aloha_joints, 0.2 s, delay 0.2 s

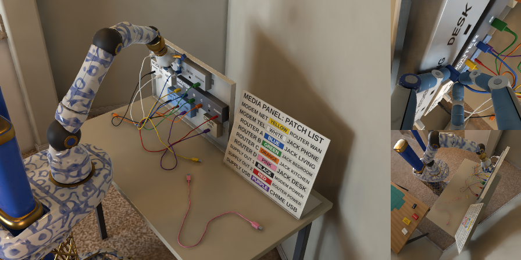R joints 11 34 28 86 -37 37 -132, 696 64 1073, 52 -2 -85, -82 24 -51, 14, tips 0 -19 147, 10 9 143, -9 10 142. Torso joints 571. Base. Camera -569 -1079 2030, 62 50 -60, 63 -78 0
[0.198, 0.588, 0.491, 1.501, -0.640, 0.638, -2.313, 0.10, 0.000, -0.019, 0.147, 0.010, 0.009, 0.143, -0.009, 0.010, 0.142, 0.571, 0.000, 0.000, 0.000]

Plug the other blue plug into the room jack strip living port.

[0.195, 0.594, 0.485, 1.496, -0.646, 0.633, -2.308, 0.18, 0.000, -0.021, 0.147, 0.016, 0.011, 0.143, -0.018, 0.011, 0.143, 0.571, 0.000, 0.000, 0.000]
